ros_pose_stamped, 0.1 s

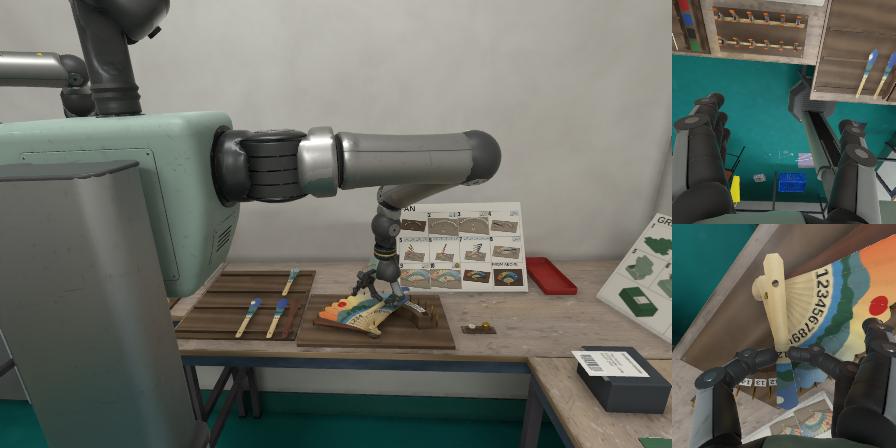R 399 -410 73, 3 4 -100, 65 76 5, 9, tips 0 -16 129, 23 89 139, 0 11 131, -23 95 136. L 418 358 416, -1 0 -100, 0 -100 0, 126, tips 0 76 145, 23 -74 147, 0 -74 147, -23 -74 147. Base. Camera -510 -392 632, 94 11 -33, 10 -99 -5
right_pose: {position: {x: 0.3988, y: -0.4104, z: 0.0727}, orientation: {x: 0.344, y: 0.939, z: 0.024, w: 0.009}}
right_gripper: {position: 0.0089}
right_thumb: {thumb_x: 0.0000, thumb_y: -0.0155, thumb_z: 0.1288}
right_index: {index_x: 0.0230, index_y: 0.0893, index_z: 0.1386}
right_middle: {middle_x: 0.0000, middle_y: 0.0111, middle_z: 0.1309}
right_ring: {ring_x: -0.0230, ring_y: 0.0950, ring_z: 0.1358}
left_pose: {position: {x: 0.4178, y: 0.3579, z: 0.4163}, orientation: {x: 1.000, y: -0.001, z: -0.004, w: 0.002}}
left_gripper: {position: 0.1261}
left_thumb: {thumb_x: 0.0000, thumb_y: 0.0757, thumb_z: 0.1449}
left_index: {index_x: 0.0230, index_y: -0.0741, index_z: 0.1465}
left_middle: {middle_x: 0.0000, middle_y: -0.0741, middle_z: 0.1465}
left_ring: {ring_x: -0.0230, ring_y: -0.0741, ring_z: 0.1465}
base: {forward: 0.0000, left: 0.0000, turn_left: 0.000}

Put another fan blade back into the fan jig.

right_pose: {position: {x: 0.3991, y: -0.4311, z: 0.0607}, orientation: {x: 0.360, y: 0.932, z: 0.023, w: 0.014}}
right_gripper: {position: 0.0000}
right_thumb: {thumb_x: 0.0000, thumb_y: -0.0126, thumb_z: 0.1272}
right_middle: {middle_x: 0.0000, middle_y: 0.0076, middle_z: 0.1285}
right_ring: {ring_x: -0.0230, ring_y: 0.0953, ring_z: 0.1357}
left_pose: {position: {x: 0.4178, y: 0.3579, z: 0.4160}, orientation: {x: 1.000, y: 0.000, z: -0.004, w: 0.002}}
base: {forward: 0.0001, left: 0.0000, turn_left: 0.000}
